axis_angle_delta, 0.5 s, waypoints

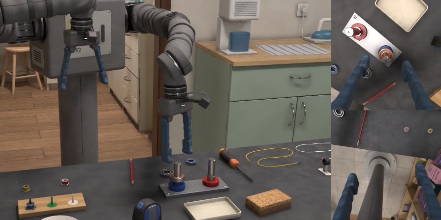R 381 -166 268, 0 0 -100, 0 -100 0, 124. L 681 -35 121, 8 2 -100, 20 -98 0, 70. Camera 1671 -814 668, -76 56 -32, 59 81 3

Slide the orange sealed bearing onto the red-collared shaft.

left position: 0.2 0.0 -6.8
